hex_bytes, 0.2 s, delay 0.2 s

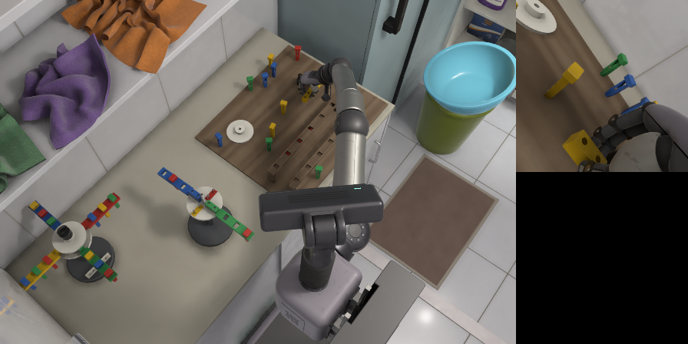R 114 1435 1068, 0 100 0, -86 0 51, 10, tips 13 28 104, 19 51 105, 5 50 105, -8 34 53. Base. Camera 2282, -3 88 47, 100 4 0

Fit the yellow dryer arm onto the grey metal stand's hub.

A819526E17E87E4488FFF8008008008008008008008008008008007EF800800800
